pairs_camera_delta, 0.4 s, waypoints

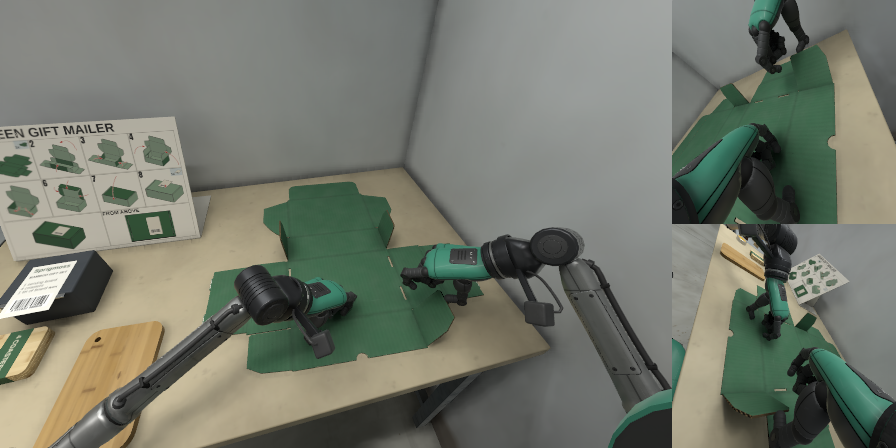R 177 136 506, -10 68 73, -92 -34 19, 33, tips 13 13 108, 16 79 109, 6 44 74, -10 40 66, -22 39 60. L -7 202 525, 5 77 63, -71 47 -52, 32, tips 14 -14 108, 16 -79 109, 6 -44 74, -10 -40 66, -21 -39 60. Base. Head -10 38. Camera 504, 1 -74 -67

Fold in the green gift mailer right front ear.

R: position x=-47 y=+12 z=+8 rotation rx=-7.7 ry=+10.9 rz=+12.8 grip=-7 thumb thumb_x=+7 thumb_y=+6 thumb_z=-1 index index_x=+0 index_y=+0 index_z=+0 middle middle_x=+0 middle_y=+0 middle_z=+0 ring ring_x=+0 ring_y=+0 ring_z=+0 little little_x=+0 little_y=+0 little_z=+0 | L: position x=-1 y=+10 z=+9 rotation rx=-0.4 ry=+0.3 rz=-0.3 grip=+4 thumb thumb_x=+3 thumb_y=+2 thumb_z=+4 index index_x=-1 index_y=-2 index_z=+1 middle middle_x=+0 middle_y=+0 middle_z=+0 little little_x=+0 little_y=+0 little_z=+0 | base forward=+0 left=+1 turn_left=+0.1 | head pan=-0.1 tilt=+0.0
